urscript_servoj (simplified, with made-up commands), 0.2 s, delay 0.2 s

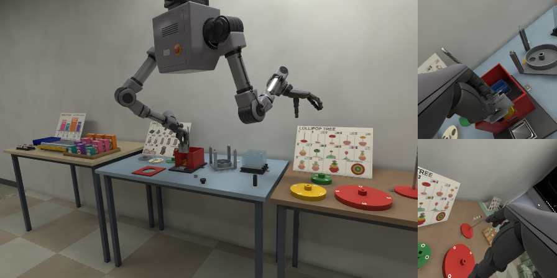R joints 5 12 122 146 92 -150, 480 -354 394, 5 -39 -92, 70 -64 31, 96, tips 15 -12 123, 26 105 124, 5 106 125, -16 106 122, -40 102 103. L joints -47 13 109 -21 -29 47, 207 358 173, 4 1 -100, -94 -33 -4, 6, tips 15 -37 124, 21 -58 125, 5 -58 125, -12 -43 56, -28 -40 51. Torso joints 734. Base. Camera -741 -953 524, 66 73 -20, 74 -67 -4
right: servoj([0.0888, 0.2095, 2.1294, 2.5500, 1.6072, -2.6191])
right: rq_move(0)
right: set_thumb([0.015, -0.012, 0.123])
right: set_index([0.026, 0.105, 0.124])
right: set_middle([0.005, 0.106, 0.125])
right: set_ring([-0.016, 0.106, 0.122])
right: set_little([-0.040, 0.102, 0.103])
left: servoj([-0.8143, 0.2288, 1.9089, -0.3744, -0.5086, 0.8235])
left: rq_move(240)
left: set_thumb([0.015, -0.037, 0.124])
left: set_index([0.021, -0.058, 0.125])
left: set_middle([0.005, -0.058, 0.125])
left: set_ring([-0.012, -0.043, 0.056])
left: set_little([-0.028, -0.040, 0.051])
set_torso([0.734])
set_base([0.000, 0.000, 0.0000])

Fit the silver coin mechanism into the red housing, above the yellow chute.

left: servoj([-0.8028, 0.2222, 1.8779, -0.3857, -0.4885, 0.8306])
left: rq_move(255)
left: set_thumb([0.019, -0.066, 0.111])
left: set_index([0.020, -0.040, 0.117])
left: set_middle([0.005, -0.043, 0.117])
left: set_ring([-0.012, -0.042, 0.056])
set_base([0.000, 0.000, -0.0001])
